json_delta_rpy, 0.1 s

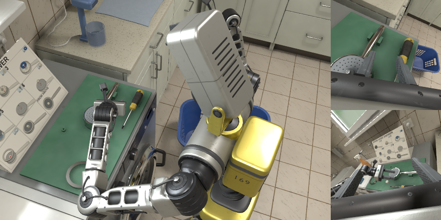R 348 -316 1194, 75 64 -15, 56 -75 -35, 110. L 490 -94 948, 31 -73 -61, -92 -39 0, 46. Base. Camera -58 604 1996, 26 -57 -78, -89 -46 3

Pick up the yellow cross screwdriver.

{"left": {"position": {"x": -11.6, "y": -13.9, "z": -5.2}, "rotation": {"roll": 0.5, "pitch": 0.2, "yaw": -3.9}}}
